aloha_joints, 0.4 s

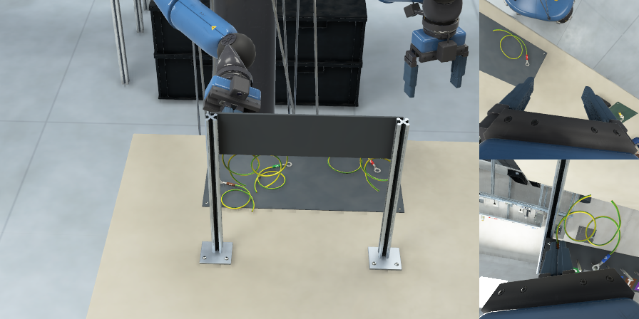R joints -13 -15 109 -66 -37 44, 543 -233 1049, 92 -35 -17, 26 88 -40, 5. L joints 3 -1 118 0 -113 -4, 424 237 982, 7 1 -100, 0 100 1, 94. Torso joints 794. Camera 1591 -523 1935, -73 21 -65, 30 96 -2
[0.060, -0.022, 2.061, -0.001, -1.969, -0.062, 1.00, -0.230, -0.253, 1.909, -1.157, -0.643, 0.767, 0.05, 0.794]

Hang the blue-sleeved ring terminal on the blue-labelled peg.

[0.060, -0.022, 2.061, -0.001, -1.969, -0.062, 1.00, -0.233, -0.257, 1.913, -1.158, -0.646, 0.769, 0.15, 0.794]
